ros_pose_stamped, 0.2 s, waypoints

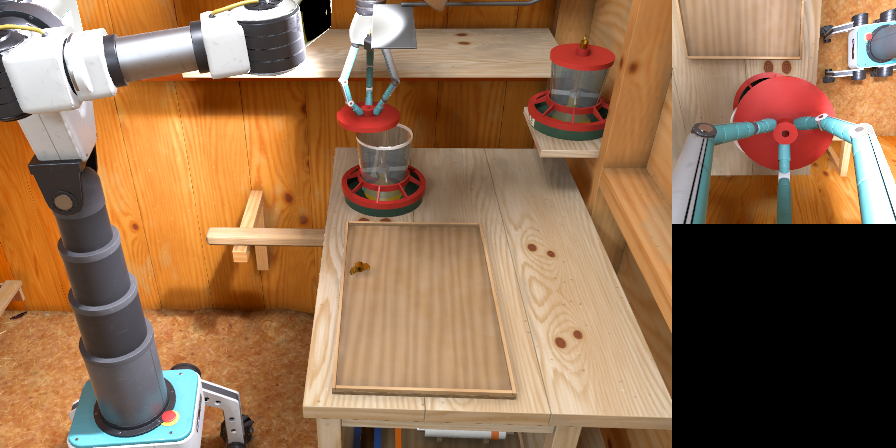R 593 144 232, -1 0 -100, -80 60 1, 24, tips 0 -17 198, 17 10 199, -16 10 199. Base. Camera 449 -1154 840, 4 82 -57, 100 -7 -2
pose: {position: {x: 0.5935, y: 0.1440, z: 0.2320}, orientation: {x: 0.445, y: -0.895, z: -0.002, w: 0.006}}
gripper: {position: 0.0237}
thumb: {thumb_x: 0.0000, thumb_y: -0.0166, thumb_z: 0.1985}
index: {index_x: 0.0168, index_y: 0.0102, index_z: 0.1986}
middle: {middle_x: -0.0158, middle_y: 0.0096, middle_z: 0.1989}
base: {forward: 0.0000, left: 0.0000, turn_left: 0.000}

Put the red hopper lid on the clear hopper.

pose: {position: {x: 0.6291, y: 0.1696, z: 0.2248}, orientation: {x: 0.443, y: -0.897, z: -0.001, w: 0.000}}
gripper: {position: 0.0087}
thumb: {thumb_x: 0.0000, thumb_y: -0.0051, thumb_z: 0.1950}
index: {index_x: 0.0000, index_y: 0.0008, index_z: 0.1926}
middle: {middle_x: 0.0019, middle_y: -0.0012, middle_z: 0.1919}
base: {forward: 0.0000, left: 0.0005, turn_left: 0.000}
